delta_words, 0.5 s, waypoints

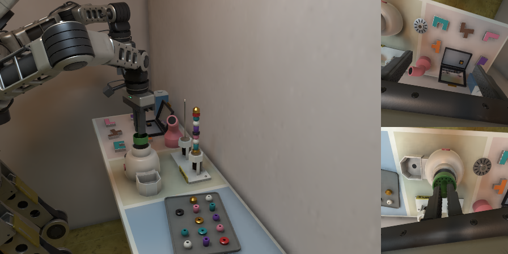R -151 477 990, 0 100 0, -59 0 81, 11. L -228 379 1200, 0 100 0, -37 0 93, 110. Camera 1438, 0 43 90, 100 0 0

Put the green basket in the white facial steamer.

R down 29 tipaway 0 close 3 L right 0
